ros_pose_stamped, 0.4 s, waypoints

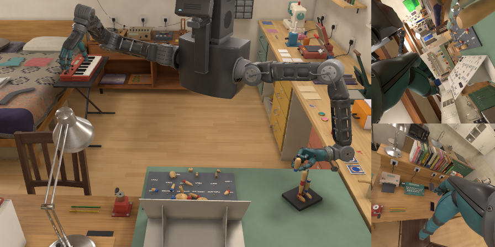R 478 -434 609, 0 0 -100, 100 0 0, 96, tips 15 -12 123, 21 106 124, 4 106 125, -13 107 122. L 251 551 267, 97 -22 -11, 22 97 -4, 6, tips 15 -33 125, 15 -62 126, 6 -45 64, -10 -42 57. Base. Camera 1477 747 1186, -73 -44 -52, -52 85 0
right_pose: {position: {x: 0.4784, y: -0.4341, z: 0.6095}, orientation: {x: -0.707, y: -0.707, z: 0.000, w: 0.001}}
right_gripper: {position: 0.0960}
right_thumb: {thumb_x: 0.0150, thumb_y: -0.0121, thumb_z: 0.1231}
right_index: {index_x: 0.0211, index_y: 0.1057, index_z: 0.1242}
right_middle: {middle_x: 0.0040, middle_y: 0.1063, middle_z: 0.1253}
right_ring: {ring_x: -0.0125, ring_y: 0.1067, ring_z: 0.1216}
left_pose: {position: {x: 0.2512, y: 0.5506, z: 0.2666}, orientation: {x: 0.069, y: 0.743, z: -0.090, w: 0.659}}
left_gripper: {position: 0.0057}
left_thumb: {thumb_x: 0.0150, thumb_y: -0.0328, thumb_z: 0.1248}
left_index: {index_x: 0.0152, index_y: -0.0620, index_z: 0.1259}
left_middle: {middle_x: 0.0064, middle_y: -0.0450, middle_z: 0.0643}
left_ring: {ring_x: -0.0097, ring_y: -0.0422, ring_z: 0.0574}
base: {forward: 0.0000, left: 0.0000, turn_left: 0.000}

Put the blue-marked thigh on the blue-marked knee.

right_pose: {position: {x: 0.4785, y: -0.4341, z: 0.6099}, orientation: {x: -0.707, y: -0.707, z: 0.000, w: 0.001}}
right_thumb: {thumb_x: 0.0149, thumb_y: -0.0120, thumb_z: 0.1231}
left_pose: {position: {x: 0.2498, y: 0.5502, z: 0.2608}, orientation: {x: 0.081, y: 0.738, z: -0.081, w: 0.665}}
left_gripper: {position: 0.0000}
left_thumb: {thumb_x: 0.0170, thumb_y: -0.0418, thumb_z: 0.1228}
left_index: {index_x: 0.0163, index_y: -0.0534, index_z: 0.1236}
left_middle: {middle_x: 0.0063, middle_y: -0.0450, middle_z: 0.0641}
left_ring: {ring_x: -0.0097, ring_y: -0.0415, ring_z: 0.0582}
base: {forward: -0.0005, left: -0.0003, turn_left: 0.000}
